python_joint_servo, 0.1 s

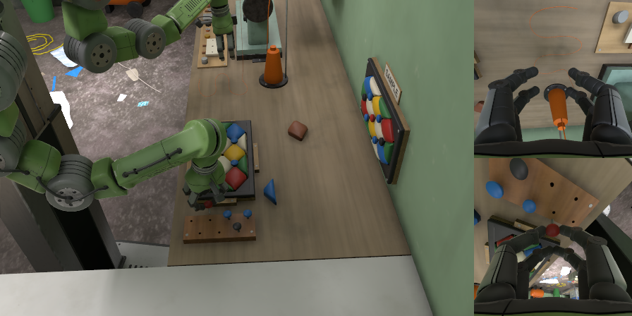R joints -18 -19 47 83 129 153 -80, 381 -43 864, -15 18 -97, -78 -62 0, 17, tips 18 -17 146, 18 17 146, -18 7 143, -18 -6 143. L joints 58 -12 76 44 134 128 -3, 328 586 929, 6 8 -99, -17 98 7, 46, tips 18 31 146, 18 -31 147, -18 -31 146, -18 31 146. Torso joints 740. Base. Camera 643 -774 1704, -17 72 -68, 98 17 -6
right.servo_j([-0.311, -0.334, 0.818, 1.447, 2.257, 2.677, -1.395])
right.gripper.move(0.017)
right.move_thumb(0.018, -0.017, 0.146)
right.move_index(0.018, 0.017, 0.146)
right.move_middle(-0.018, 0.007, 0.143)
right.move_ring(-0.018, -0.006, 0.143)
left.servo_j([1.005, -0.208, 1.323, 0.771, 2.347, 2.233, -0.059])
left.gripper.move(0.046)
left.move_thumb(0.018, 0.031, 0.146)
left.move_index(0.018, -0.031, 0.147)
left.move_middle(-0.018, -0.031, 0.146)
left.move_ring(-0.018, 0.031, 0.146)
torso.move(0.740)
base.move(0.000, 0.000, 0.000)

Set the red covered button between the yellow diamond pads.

right.servo_j([-0.419, -0.311, 0.847, 1.456, 2.252, 2.670, -1.050])
right.gripper.move(0.003)
right.move_thumb(0.018, -0.007, 0.142)
right.move_index(0.018, 0.003, 0.141)
right.move_middle(-0.018, 0.003, 0.141)
right.move_ring(-0.018, -0.003, 0.141)
left.servo_j([1.006, -0.205, 1.313, 0.772, 2.353, 2.224, -0.053])
left.move_middle(-0.018, -0.030, 0.146)
torso.move(0.743)
